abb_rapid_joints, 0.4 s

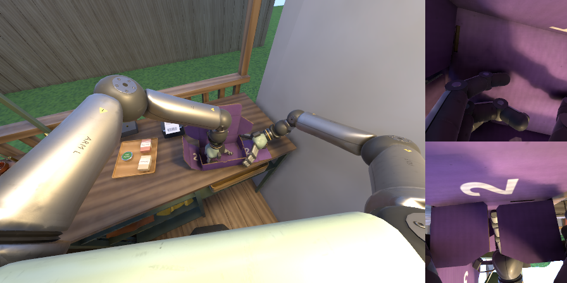R joints 57 54 -79 78 -53 43 -71, 517 -195 43, -7 86 -51, -100 -8 0, 126, tips 0 -92 134, 23 92 135, 0 92 135, -23 92 134. L joints 94 -9 -123 80 -60 6 -78, 495 -62 7, 7 6 -100, 21 -98 -5, 59, tips 0 99 130, 23 7 135, 0 22 98, -23 8 132. Torso joints 760. Base. Head -7 53. Camera 126 -12 657, 60 -7 -80, -12 -99 0
T_ROB_R: MoveAbsJ [57.0,54.1,-78.5,77.5,-53.3,42.7,-71.3], vmax, fine, tool0;
T_ROB_R: g_MoveTo 126.1;
T_ROB_R: Set_thumb [0.0,-92.2,133.5];
T_ROB_R: Set_index [23.0,91.6,134.9];
T_ROB_R: Set_middle [0.0,91.7,135.4];
T_ROB_R: Set_ring [-23.0,92.3,134.3];
T_ROB_L: MoveAbsJ [94.3,-8.9,-123.4,79.9,-60.5,5.9,-78.0], vmax, fine, tool0;
T_ROB_L: g_MoveTo 59.3;
T_ROB_L: Set_thumb [0.0,98.6,130.5];
T_ROB_L: Set_index [23.0,7.4,135.0];
T_ROB_L: Set_middle [0.0,21.5,97.7];
T_ROB_L: Set_ring [-23.0,8.0,131.8];
Set_torso [760.3];
Set_base [0.0,0.0,0.0];
Set_head [-7.2,53.0];

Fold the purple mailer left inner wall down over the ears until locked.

T_ROB_R: MoveAbsJ [56.9,54.0,-78.2,77.9,-53.1,42.3,-70.8], vmax, fine, tool0;
T_ROB_R: Set_thumb [0.0,-93.5,133.7];
T_ROB_R: Set_index [23.0,93.1,134.4];
T_ROB_R: Set_middle [0.0,93.2,134.4];
T_ROB_R: Set_ring [-23.0,92.2,135.0];
T_ROB_L: MoveAbsJ [93.1,-11.5,-125.0,76.5,-62.2,7.7,-78.8], vmax, fine, tool0;
T_ROB_L: g_MoveTo 44.8;
T_ROB_L: Set_thumb [0.0,82.4,141.8];
T_ROB_L: Set_index [23.0,5.3,137.6];
T_ROB_L: Set_middle [0.0,21.6,98.3];
T_ROB_L: Set_ring [-23.0,3.5,136.2];
Set_torso [759.2];
Set_head [-7.3,53.1];
